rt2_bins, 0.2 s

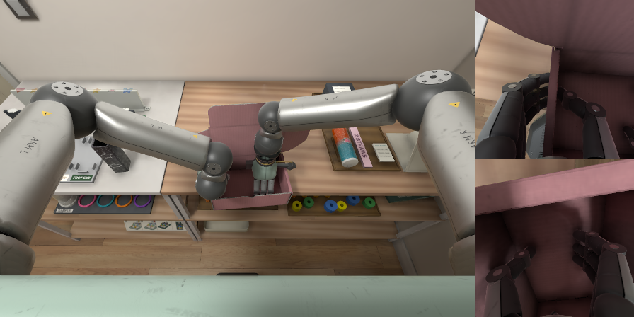R 481 -83 880, -1 0 -100, -100 -2 1, 60, tips 0 -40 145, 23 37 147, 0 37 147, -23 37 147. L 488 85 904, 54 9 -84, 10 -99 -4, 4, tips 0 9 141, 23 -13 146, 0 -12 145, -23 -12 145. Base. Head 0 56. Camera 122 0 1563, 56 0 -83, 0 -100 0

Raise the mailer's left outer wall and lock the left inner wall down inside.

0 128 128 128 128 128 128 121 128 128 128 128 128 128 128 128 128 128 128 128 128 129 123 130 119 128 255 128 132 130 128 126 129 128 127 129 128 126 129 128 128 128 128 128
